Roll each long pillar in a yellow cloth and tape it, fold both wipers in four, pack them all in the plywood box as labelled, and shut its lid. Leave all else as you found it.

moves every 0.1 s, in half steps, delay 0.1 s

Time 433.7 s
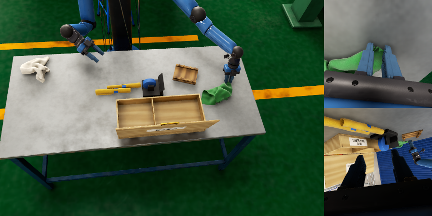C561 R435827512578550463542500591051e405844597 L636861502503597478599500512020e576785566

L500502500500500500494
L500504500
hold
L500502500
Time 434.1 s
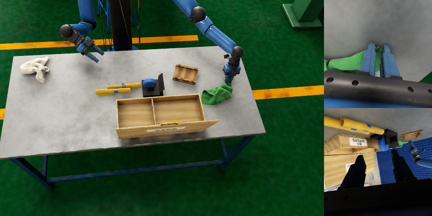C561 R435827512578550463542500591051e405844597 L636861501503597478599500512015e576784566

L500502500500500500495
hold
L500504500
hold
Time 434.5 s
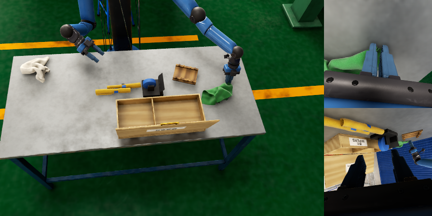C561 R435827512578550463542500591051e405844597 L636861501503597478599500512010e576785566

L500504500500500500497
hold
hold
L498502501500500500503
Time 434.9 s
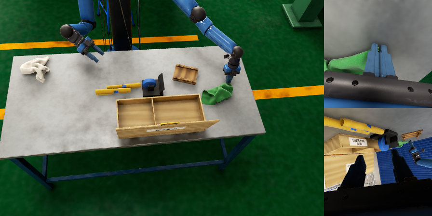C561 R435827512578550463542500591051e405844597 L636861501503597477599500512005e576785566

L498504501500500500495
hold
hold
hold
